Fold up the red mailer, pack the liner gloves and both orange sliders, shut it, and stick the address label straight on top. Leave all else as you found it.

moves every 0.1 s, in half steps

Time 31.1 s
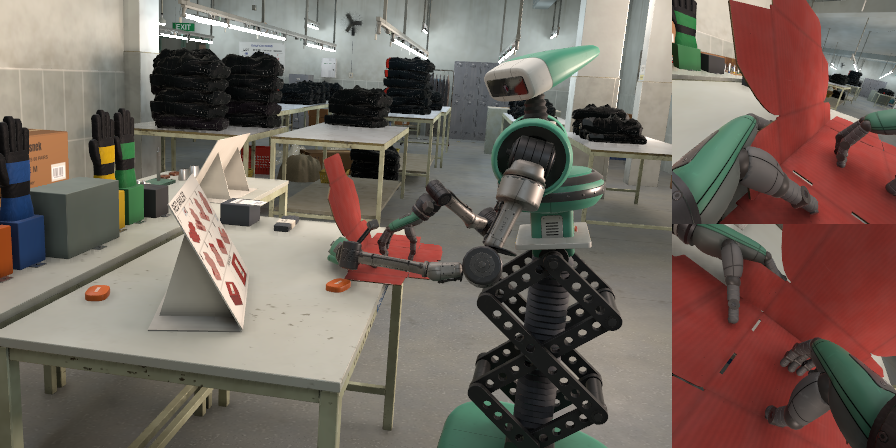C512 R552626733501600499403501523060t515509624i521584625m504584625r488585622l472587609e632610782 L520624716546554571568530433096t526512623i521403627m504394625r487393622l471396602e592607642

R466524489500494491500 L468518479500496504500i500500499 B485499487
R466524489499494493500m500507503 L468518479502496505500t474510494i500498499 B484499486
R466524489497494492500 L468518479502496505500i500496499 B484499487
R467524491i501500500 L469518481502496505500t473509493 B485499487
R468524492500494491500 L471520482502496505500t471509493 B486499488
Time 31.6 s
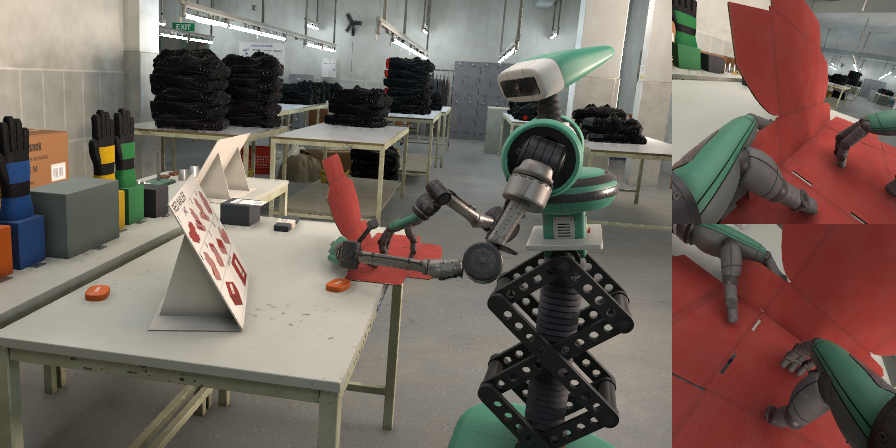C512 R552626732502600499403502524060t515509624i521584625m504585625r488585622l472587609e636608778 L520624717546554571568530433096t525513623i521400626m504394625r487393622l471396602e592604644

R470524493 L473520483t472509493i500501500 B487499489
R475524493499496493500 L476520485500498504500t471508493 B489499491
R478524494497496492500e485494500 L480520486502498505500i501501500 B491499492
R482524496 L484520488501498507500t470508492i501502500 B493500494
R487524499m500506502 L488522492t470508492i501503501 B495500495
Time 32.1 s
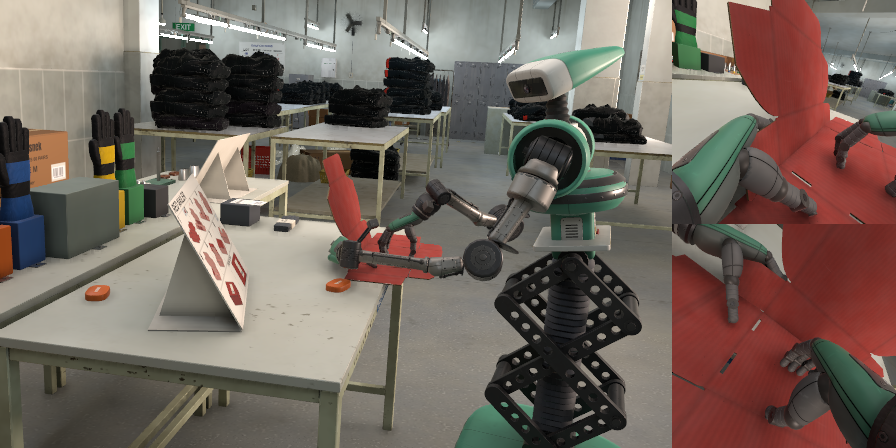C512 R552626732502600499403502523060t515509624i521584625m504585626r488585622l472587609e639606776 L521624717546554570568529433096t524513623i521402626m504394625r487393622l471396602e592603645

L492522494t469508492 B497500497
L495522496t470508492i500502501
R498524504 Lt470507492
Rm499504502 Lt470507492i500501500
Li500499499
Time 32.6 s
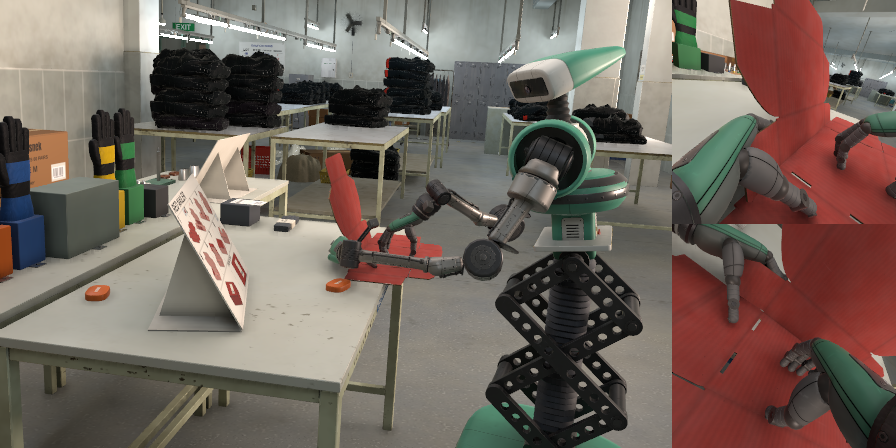C512 R552626732502600499403502523060t515509624i521584625m504585625r488585622l472587609e639606775 L521624717546554571568529433096t523514623i521404627m504394625r487393622l471396602e593603645

hold
Lt471506493i500497499
Rm499504502 Li500498500
Li500500501
Lt472506493
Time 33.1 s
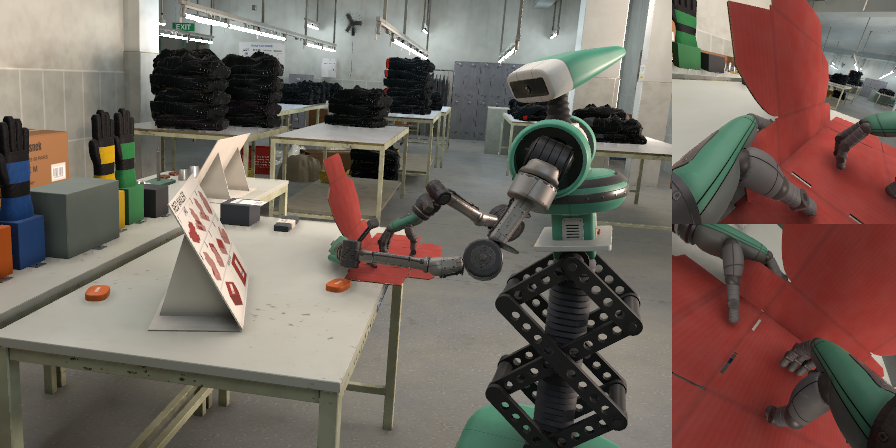C512 R552626732502600499403502523060t515509624i521584625m504585625r488585622l472587609e639606775 L521624717546554570568529433096t523514623i521400626m504394625r487393622l471396602e593603645

R496502500500500500500 L496504500500500500500i500503500
Ri499500500m499503502
R496498500499500497500 L495510497t474505493i501500499
R497476501m501500500 L499520497t475502494i501501500
R502460496499498502500m500499500 L502526496503504508500t477500495i501501501
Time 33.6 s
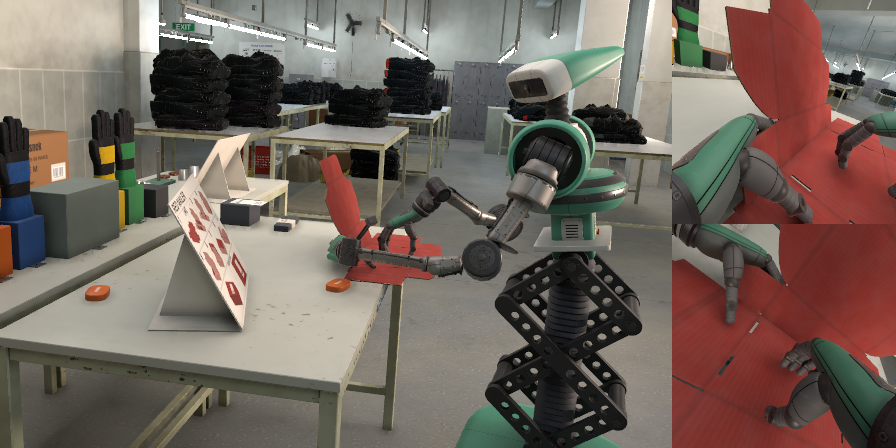C512 R552622732501600499403501523061t515509624i520584625m504588627r488585622l472587609e638605775 L520623717547553570569527433096t517518621i521403626m504394625r487393622l471396602e592603644

R517470482499488513500m501497499 L503534497504504511500t477499496i500503501
R531490470499480522500m500497499 L503538499t478499496i500503501
R538498465499476526500 Lt474498496
R538498465499476526500m500499499 Lt474499497
R538498465499476526500 Lt473498497
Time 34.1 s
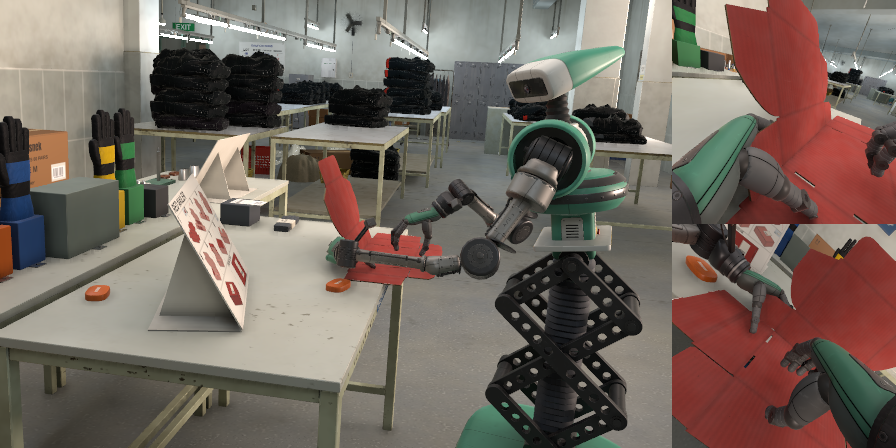C512 R560618724480598497402481505060t515509624i520584625m504584626r488585622l472587609e648608780 L519624716547554569568528432096t524516622i521405627m504394625r487393622l471396602e591602645

R538498465498476528500 L507530503t474498497
R540500466498476528500e547502537 Li499499500
R539500467499476526500 L509528504t473498497
R537498468499476526500
R536498466497476525500 Li500498499
